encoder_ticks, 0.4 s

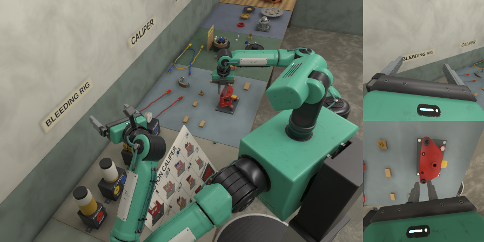R joints 86 42 -84 96 -92 93 99, 619 -219 129, -1 0 -100, -71 -70 0, 21. L joints 9 74 45 142 58 -77 -150, 444 438 499, 99 9 -7, 7 -97 -22, 110. Torso joints 631. Base. Camera -224 613 1099, 59 -39 -71, -60 -80 -6
3025,2529,1087,3137,996,3106,3173,21,2147,2894,2561,3658,2703,1177,345,110,631,0,0,2048

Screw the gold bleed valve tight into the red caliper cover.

3051,2511,1101,3096,1012,3134,2959,24,2147,2894,2560,3658,2702,1178,345,110,631,0,0,2048
